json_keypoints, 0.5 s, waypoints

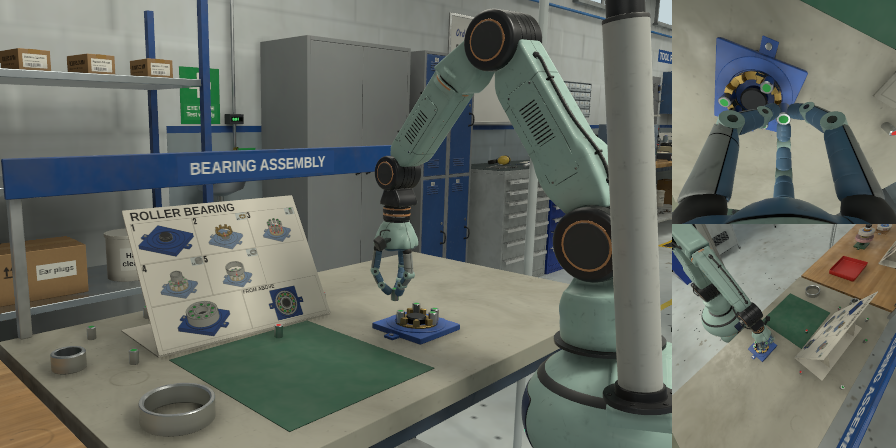R 395 -156 968, 0 1 -100, 87 -50 0, 12, tips 0 -14 147, 11 7 147, -14 8 146. Base. Camera -72 1038 1327, 45 -88 -17, -89 -46 1
{"arm": {"points": [394.9, -157.0, 1087.6, 381.1, -148.1, 967.6, 409.2, -164.1, 967.6], "thumb": [0.0, -13.9, 146.6], "index": [11.4, 6.8, 146.8], "middle": [-13.6, 7.5, 145.8]}, "base": [0.0, 0.0, 0.000]}

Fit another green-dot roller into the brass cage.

{"arm": {"points": [380.6, -181.5, 1069.8, 371.5, -176.4, 949.8, 388.9, -186.3, 949.7], "thumb": [0.0, -4.9, 142.1], "index": [0.4, -0.8, 140.8], "middle": [-4.6, 1.5, 140.8]}, "base": [-0.2, 0.0, 0.000]}
